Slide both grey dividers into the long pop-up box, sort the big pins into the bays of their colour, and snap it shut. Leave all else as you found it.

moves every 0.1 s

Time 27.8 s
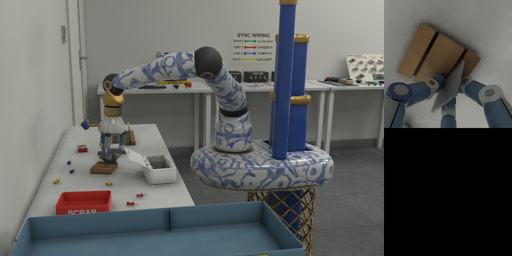C513 R434605586492600498511503599004t500488647i507505647m493505646e513521561

Rt500498499i502500499m498501499
Rt500498499i502501499
Rt500497500i502501500m498501500
Rt500498500i504502500m497501500
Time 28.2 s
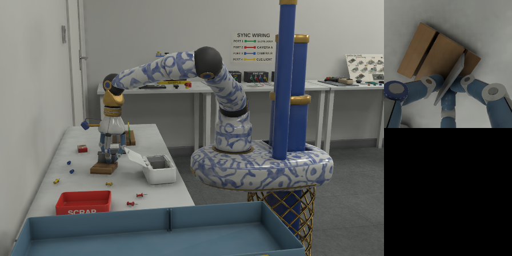C513 R434605586492600498511503599008t500485646i508506646m491506645e513521561

R499498500t500500501i504502501m497501501
R498495501501500502500t500501500m497501501
R495493501502501506500m498501501
R492494500503501510500
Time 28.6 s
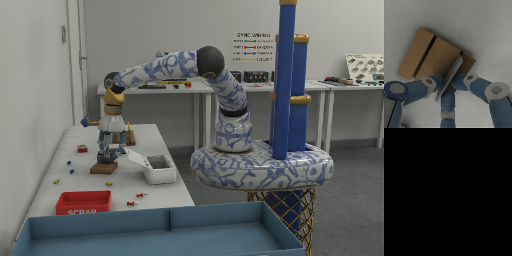C513 R432603586487599499511502599012t500485647i512507646m488507646e515521560

R490496500503501511500i501500500
R490497500503501510500
R493498501502501507500
R497499500501500504500
